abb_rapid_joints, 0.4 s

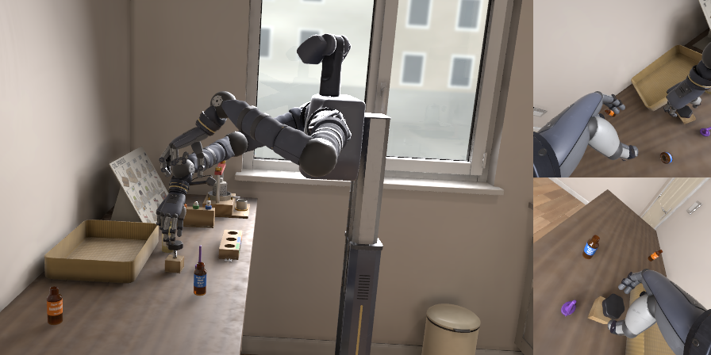R joints 69 -11 -87 51 81 -47 -19, 532 229 112, 0 0 -100, 22 97 0, 61, tips 15 9 124, 24 84 125, 6 84 125, -10 40 66, -21 40 59. L joints 59 80 -41 119 72 -79 36, 490 372 353, 0 0 -100, -100 0 0, 73, tips 15 -3 125, 24 -91 126, 7 -91 125, -10 -40 66, -22 -39 59. Torso joints 831. Base. Camera 298 1838 682, -3 -98 -22, -100 1 6
T_ROB_R: MoveAbsJ [68.7,-11.2,-87.5,50.8,81.4,-46.6,-19.5], vmax, fine, tool0;
T_ROB_R: g_MoveTo 60.6;
T_ROB_R: Set_thumb [14.7,8.8,124.1];
T_ROB_R: Set_index [23.6,84.4,125.2];
T_ROB_R: Set_middle [5.8,84.4,125.4];
T_ROB_R: Set_ring [-9.6,39.9,65.8];
T_ROB_R: Set_little [-21.1,39.5,59.4];
T_ROB_L: MoveAbsJ [59.0,79.6,-40.9,118.5,72.3,-78.8,35.8], vmax, fine, tool0;
T_ROB_L: g_MoveTo 72.8;
T_ROB_L: Set_thumb [15.0,-2.8,124.7];
T_ROB_L: Set_index [24.0,-90.6,125.6];
T_ROB_L: Set_middle [6.6,-90.7,125.3];
T_ROB_L: Set_ring [-9.8,-40.1,66.0];
T_ROB_L: Set_little [-21.5,-38.8,59.5];
Set_torso [831.3];
Set_base [0.0,0.0,0.0];

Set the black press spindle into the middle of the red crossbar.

T_ROB_R: MoveAbsJ [66.1,-12.5,-87.1,47.0,81.8,-45.2,-24.2], vmax, fine, tool0;
T_ROB_R: g_MoveTo 43.3;
T_ROB_R: Set_thumb [14.8,18.1,124.1];
T_ROB_R: Set_index [23.7,74.7,125.3];
T_ROB_R: Set_middle [5.8,74.7,125.5];
T_ROB_R: Set_ring [-9.7,39.9,65.8];
T_ROB_R: Set_little [-20.8,39.5,59.5];
T_ROB_L: g_MoveTo 73.5;
T_ROB_L: Set_thumb [15.1,-2.2,124.7];
T_ROB_L: Set_index [24.0,-90.8,125.6];
T_ROB_L: Set_middle [6.6,-90.8,125.3];
T_ROB_L: Set_ring [-9.9,-40.1,65.7];
T_ROB_L: Set_little [-21.3,-38.7,59.5];
Set_base [-0.1,0.0,0.0];
